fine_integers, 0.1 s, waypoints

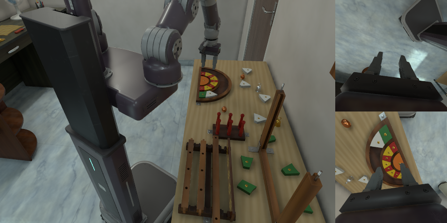R 529 -115 154, 0 0 -100, -19 98 0, 49. L 151 384 151, 0 0 -100, -76 -65 0, 47. Base. Camera -438 -603 745, 59 48 -65, 60 -80 -4
52940,-11479,15400,-2989,31246,0,4929,15050,38422,15117,28477,-13222,1,4671,0,0,0

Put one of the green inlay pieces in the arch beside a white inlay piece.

47384,-17157,15509,1224,31416,-27,4929,15031,38371,15149,28501,-13233,17,4671,-5,-23,11
